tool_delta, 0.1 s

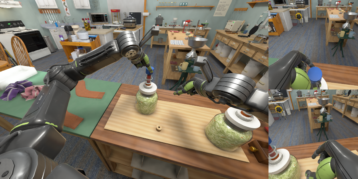R 212 299 364, -50 77 40, 62 0 78, 21, tips 15 22 124, 15 72 125, 7 43 74, -10 40 66, -22 39 60. L 81 239 473, 56 82 11, 19 0 -98, 22, tips 15 -22 124, 15 -73 125, 7 -45 62, -10 -43 56, -22 -41 51. Base. Camera 559, 0 63 78, 100 0 0

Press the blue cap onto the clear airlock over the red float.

R500500500500500500499t500500500i500500500m500500500r500500500l500500500 L500500500500500500485t501485497i502515497m500500500r500500500l500500500 B500500500
